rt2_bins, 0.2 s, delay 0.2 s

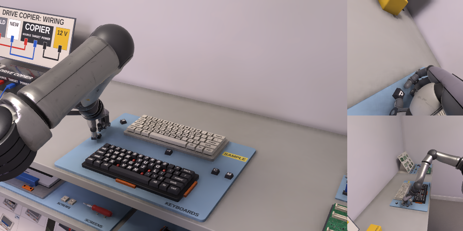R 524 36 14, 0 0 -100, 93 36 0, 14, tips 15 21 91, 14 58 92, 5 37 62, -8 34 55. Base. Camera -289 -711 671, 75 45 -48, 50 -87 -2

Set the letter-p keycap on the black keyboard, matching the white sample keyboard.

0 128 128 128 128 128 128 210 128 128 128 128 128 128 128 128 128 128 128 128 128 128 128
